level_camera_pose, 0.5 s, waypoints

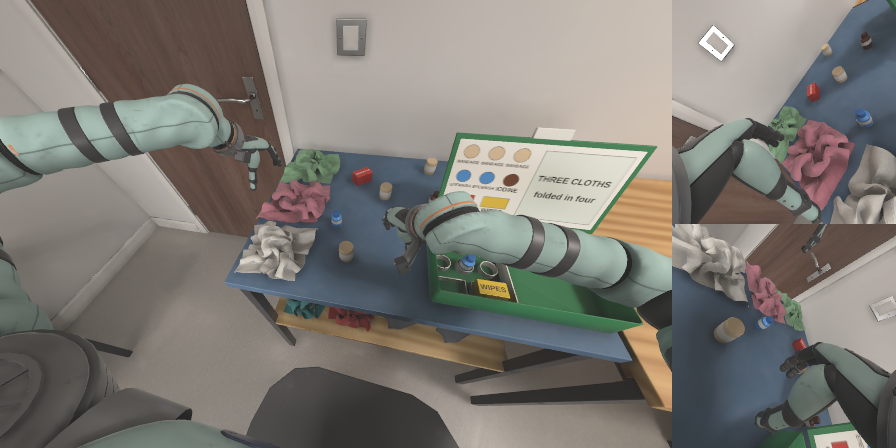R 127 411 298, 18 97 13, -44 -4 90, 58, tips 13 4 105, 18 74 106, 3 75 106. L -179 333 433, 0 100 0, -41 0 -91, 81, tips 13 10 103, 18 -89 104, 3 -90 105. Base. Head 14 43. Camera 1354, -3 77 63, 100 3 0
R532603325518597513456496590058t500500500i500500500m500500500 L455583358500600500459500409081t500500500i500500500m500500500 B500500500 E500500

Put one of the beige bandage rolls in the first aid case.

R511604327526594524435499576064t500497500i500503500m500503500 E498499
